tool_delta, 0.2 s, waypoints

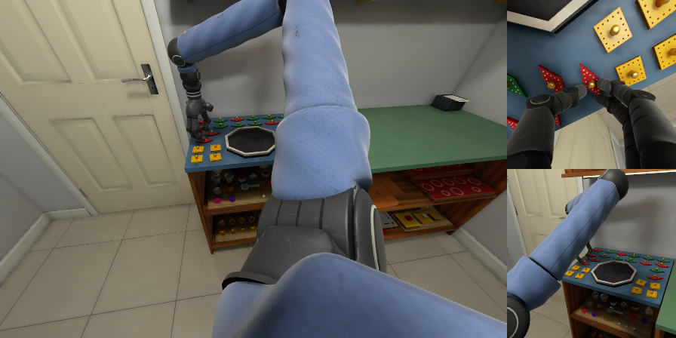R -253 449 814, 0 100 0, -44 0 -90, 16, tips 0 -20 176, 15 19 178, -15 19 178. Base. Head -64 39. Camera 1270, 0 63 77, 100 0 0

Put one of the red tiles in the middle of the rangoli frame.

R500500508500500500491t500504500i500495500m500495500 B500500500
